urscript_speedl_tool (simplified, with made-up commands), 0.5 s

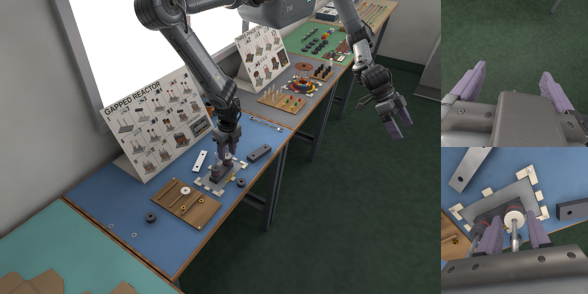R 18 720 780, 0 100 0, 76 0 64, 40. L 633 625 799, 52 71 -48, -68 0 -73, 94. Base. Camera 799, -1 66 75, 100 1 0

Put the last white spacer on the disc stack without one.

right: speedl(in_tool([0.000, 0.000, -0.036, 0.00, 0.00, 0.00]), a=5)
right: rq_move(138)
left: speedl(in_tool([0.000, 0.000, 0.000, 0.00, 0.00, 0.00]), a=5)
left: rq_move(0)
set_base([0.000, 0.000, 0.000])
